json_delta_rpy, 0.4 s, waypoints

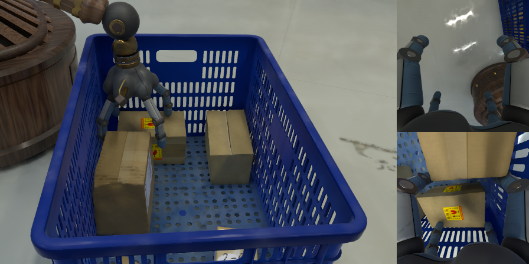R 365 -390 122, 8 -5 -100, -28 96 -7, 179, tips 0 -97 179, 97 0 179, 4 102 178, -97 0 179. L 585 -46 413, 0 0 -100, 0 -100 0, 195, tips 0 110 179, 110 0 179, 0 -110 179, -110 0 179. Camera 111 -1198 734, 38 71 -60, 90 -44 5

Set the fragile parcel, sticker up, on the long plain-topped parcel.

{"right": {"position": {"x": 19.6, "y": -19.1, "z": 0.5}, "rotation": {"roll": 0.3, "pitch": -0.4, "yaw": -7.7}, "grip": 0.83, "thumb": {"thumb_x": 0.0, "thumb_y": -0.1, "thumb_z": 0.0}, "index": {"index_x": 0.0, "index_y": 0.0, "index_z": -0.3}, "middle": {"middle_x": -5.9, "middle_y": -7.8, "middle_z": 1.7}, "ring": {"ring_x": 0.1, "ring_y": 0.0, "ring_z": -0.3}}, "left": {"position": {"x": 0.2, "y": 0.1, "z": 0.0}, "rotation": {"roll": 0.0, "pitch": -0.1, "yaw": 0.0}}}
